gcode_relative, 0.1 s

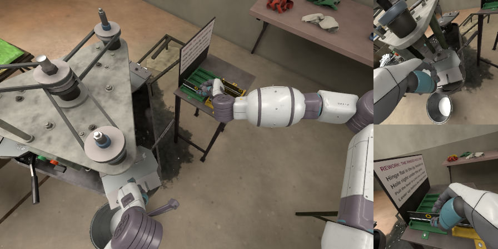R 694 -704 789, 67 -12 -73, -10 -99 8, 14, tips 21 41 154, 30 75 155, 6 75 154. L 630 -135 781, -13 4 -99, -95 29 13, 0, tips 45 -96 117, 40 -137 149, 7 -50 80. Base. Camera 512 -158 1461, 18 -44 -88, -85 -52 8

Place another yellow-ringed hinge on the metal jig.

T1 G91 G1 X0.0 Y0.0 Z0.0 A0.0 B0.0 C0.0 S13.3
